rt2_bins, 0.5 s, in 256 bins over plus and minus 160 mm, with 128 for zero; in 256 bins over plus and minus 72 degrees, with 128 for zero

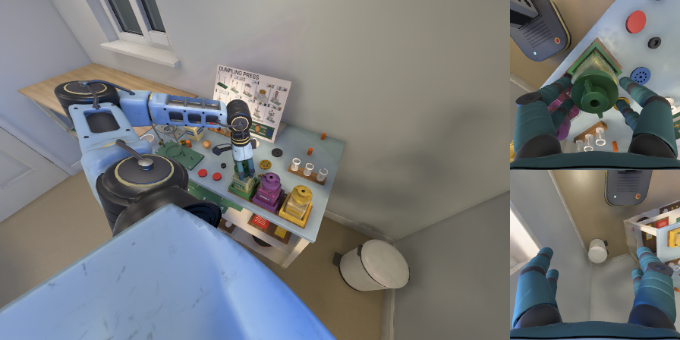R 342 -335 413, 0 0 -100, 0 100 0, 112, tips 19 -66 131, 19 66 131, -19 66 131, -19 -66 131. L 335 380 140, 0 0 -100, 42 91 0, 66, tips 19 41 131, 19 -41 131, -19 -41 131, -19 41 131. Base. Head 48 52. Camera 102 56 633, 41 46 -79, 74 -67 0

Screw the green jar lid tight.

0 128 128 128 128 128 128 0 128 128 128 128 128 128 128 128 128 128 128 128 128 128 128 128 128 133 131 128 120 128 128 132 128 128 132 128 128 122 128 128 128 128 128 128
